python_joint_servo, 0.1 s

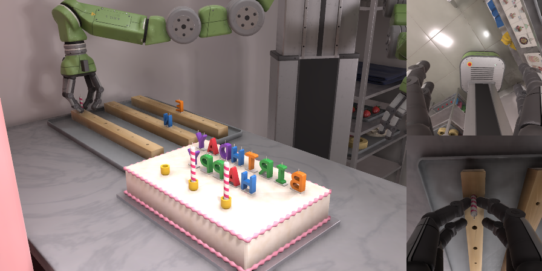R joints 91 30 41 31 135 133 -85, 87 -747 58, 7 5 -100, -59 81 0, 4, tips 18 -10 147, 18 10 147, -18 20 147, -18 -20 147. L joints -20 -43 83 73 119 149 -131, 377 87 50, 0 0 -100, 0 -100 0, 126, tips 18 74 147, 18 -74 147, -18 -74 147, -18 74 147. Torso joints 709. Base. Camera 1284 -509 414, -93 8 -36, 9 100 -1
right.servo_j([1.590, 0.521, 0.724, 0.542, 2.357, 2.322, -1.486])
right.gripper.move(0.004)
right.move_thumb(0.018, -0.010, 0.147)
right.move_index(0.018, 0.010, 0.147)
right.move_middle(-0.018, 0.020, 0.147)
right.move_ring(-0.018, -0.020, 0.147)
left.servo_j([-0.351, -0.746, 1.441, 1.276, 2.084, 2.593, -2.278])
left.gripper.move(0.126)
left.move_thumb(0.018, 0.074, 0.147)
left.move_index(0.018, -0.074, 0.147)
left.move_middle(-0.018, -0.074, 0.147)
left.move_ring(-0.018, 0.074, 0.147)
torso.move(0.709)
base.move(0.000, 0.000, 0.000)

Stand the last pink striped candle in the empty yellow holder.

right.gripper.move(0.000)
right.move_thumb(0.018, -0.005, 0.144)
right.move_index(0.018, 0.003, 0.145)
